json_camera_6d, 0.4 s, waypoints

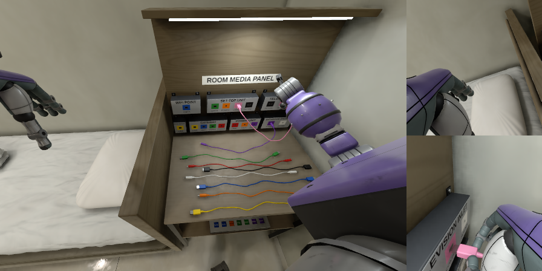R 406 -130 664, 3 23 97, 100 -7 -1, 4, tips 19 33 107, 19 59 109, 6 45 63, -10 44 55. L -320 -23 286, 0 70 72, 45 64 -62, 96, tips 15 12 123, 21 -106 124, 4 -106 125, -13 -107 122. Base. Head -27 46. Camera 1376, 0 -70 -72
{"right": {"position": [0.406, -0.130, 0.664], "rotation": [-0.063, -0.970, 0.235, 0.998, -0.068, -0.011], "gripper": 0.004, "thumb": [0.019, 0.033, 0.107], "index": [0.019, 0.059, 0.109], "middle": [0.006, 0.045, 0.063], "ring": [-0.010, 0.044, 0.055]}, "left": {"position": [-0.320, -0.023, 0.286], "rotation": [0.893, -0.324, 0.312, 0.450, 0.640, -0.622], "gripper": 0.096, "thumb": [0.015, 0.012, 0.123], "index": [0.021, -0.106, 0.124], "middle": [0.004, -0.106, 0.125], "ring": [-0.013, -0.107, 0.122]}, "base": [0.000, 0.000, 0.000], "head": [-0.467, 0.799]}

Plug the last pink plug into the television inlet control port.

{"right": {"position": [0.406, -0.134, 0.667], "rotation": [-0.075, -0.969, 0.235, 0.997, -0.080, -0.012], "gripper": 0.000, "thumb": [0.020, 0.047, 0.099], "index": [0.021, 0.043, 0.099], "middle": [0.006, 0.045, 0.063], "ring": [-0.010, 0.044, 0.055]}, "left": {"position": [-0.320, -0.023, 0.286], "rotation": [0.893, -0.324, 0.313, 0.450, 0.641, -0.622], "gripper": 0.096, "thumb": [0.015, 0.012, 0.123], "index": [0.021, -0.106, 0.124], "middle": [0.004, -0.106, 0.125], "ring": [-0.013, -0.107, 0.122]}, "base": [0.000, 0.000, 0.000], "head": [-0.467, 0.799]}
